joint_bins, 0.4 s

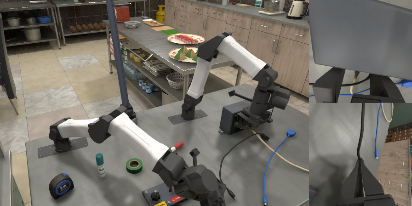R joints 34 68 44 21 52 73, 516 169 37, 14 84 -53, 31 47 82, 3. L joints -29 12 106 65 90 -24, 286 446 63, -4 -2 -100, -9 100 -2, 52. Camera 942 -262 679, -79 34 -50, 39 92 0

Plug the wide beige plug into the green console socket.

146 117 144 126 184 107 0 128 129 125 131 128 132 231
